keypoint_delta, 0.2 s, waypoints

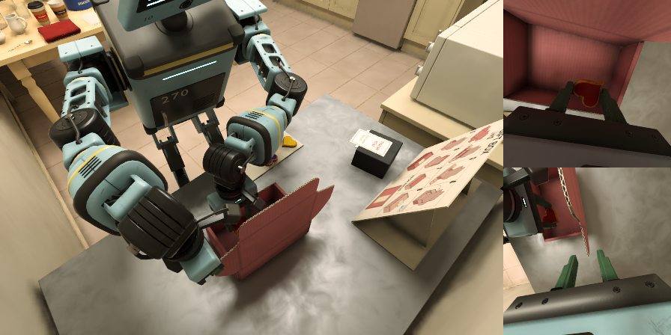R -93 526 212, 18 97 15, 59 2 -81, 36. L -53 661 368, 8 99 -10, -83 1 -56, 51. Base. Camera 1555, -2 77 64, 100 3 0

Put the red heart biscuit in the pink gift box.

R500500500 L500542499505500500497500496 B500500500
